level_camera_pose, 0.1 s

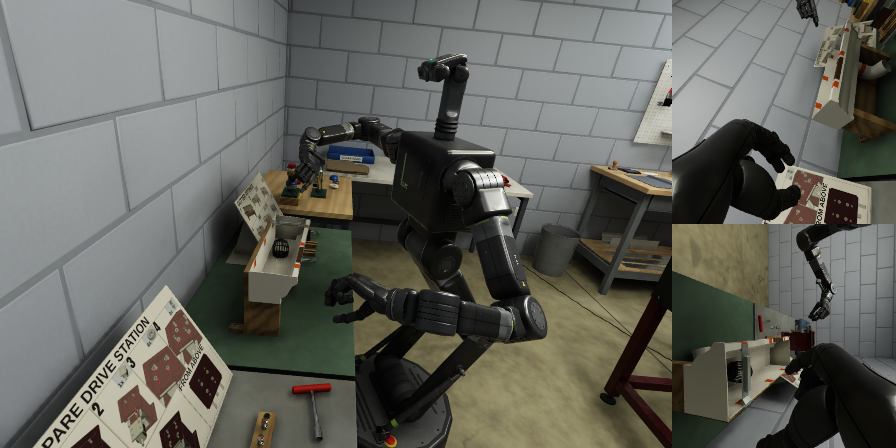R -108 430 1295, -53 73 -44, 59 -6 -81, 57, tips 15 -2 125, 15 96 126, 6 44 74, -10 41 65, -22 39 59. L 42 471 631, -70 71 10, 39 50 -77, 22, tips 15 -28 125, 24 -65 126, 6 -65 126, -10 -40 66, -22 -39 59. Base. Camera 772, 4 40 92, 100 -9 0
R473608574447573456559494419057t500500500i500500500m500500500r500500500l500500500 L511618408430571510539550423022t500500500i500500500m500500500r500500500l500500500 B500500500

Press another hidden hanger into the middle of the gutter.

R474609581439572467537489408057 Lt500501500i500499499r500500499l500500499
